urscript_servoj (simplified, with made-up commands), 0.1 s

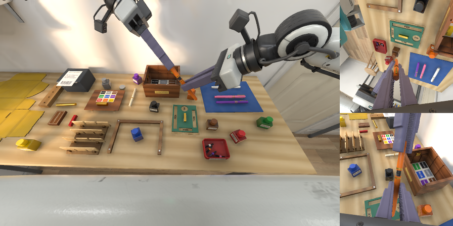R joints 86 57 -77 125 -88 54 4, 441 -58 182, 30 64 -70, 91 -42 0, 12. L joints 115 25 -113 73 -21 76 139, 470 3 242, -30 -64 -71, 89 7 -45, 13. Torso joints 296. Base. Head 0 56. Camera 141 0 453, 56 0 -83, 0 -100 0
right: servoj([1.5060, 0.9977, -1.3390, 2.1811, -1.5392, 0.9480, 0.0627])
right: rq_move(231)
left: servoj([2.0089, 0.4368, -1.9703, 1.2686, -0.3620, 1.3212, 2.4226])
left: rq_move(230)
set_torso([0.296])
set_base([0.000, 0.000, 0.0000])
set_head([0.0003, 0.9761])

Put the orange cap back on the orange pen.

right: rq_move(255)
left: servoj([2.0005, 0.4408, -1.9672, 1.3087, -0.3781, 1.2768, 2.4040])
left: rq_move(255)
set_base([0.000, 0.000, -0.0001])
set_head([-0.0016, 0.9757])
